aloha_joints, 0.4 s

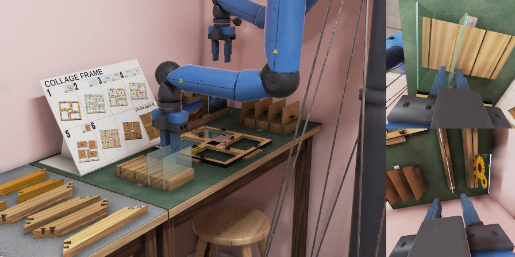R joints 14 36 67 0 -103 -104, 627 -349 229, 1 0 -100, 100 0 1, 43. L joints 8 -6 99 0 -93 82, 396 258 75, -1 0 -100, 100 0 -1, 22. Torso joints 820. Base. Camera -549 1426 614, 57 -77 -30, -81 -59 -1
[0.131, -0.100, 1.721, -0.004, -1.628, 1.437, 0.24, 0.239, 0.633, 1.178, 0.001, -1.805, -1.809, 0.46, 0.820, 0.000, 0.000, 0.000]

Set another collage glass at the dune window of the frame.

[0.132, -0.099, 1.709, -0.003, -1.615, 1.437, 0.00, 0.238, 0.634, 1.176, 0.000, -1.804, -1.808, 0.46, 0.820, 0.000, 0.000, 0.000]
